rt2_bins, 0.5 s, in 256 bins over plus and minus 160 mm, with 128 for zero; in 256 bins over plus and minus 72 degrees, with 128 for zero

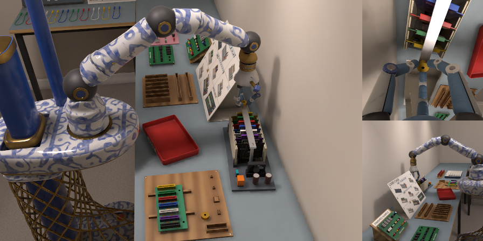R 638 91 142, -1 0 -100, -94 33 1, 19, tips 0 -18 146, 15 10 146, -14 9 145. Base. Camera 320 -1063 1003, 5 78 -63, 100 -9 -3

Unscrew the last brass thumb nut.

0 128 127 128 128 128 116 215 128 119 132 139 139 135 117 131 132 128 128 128
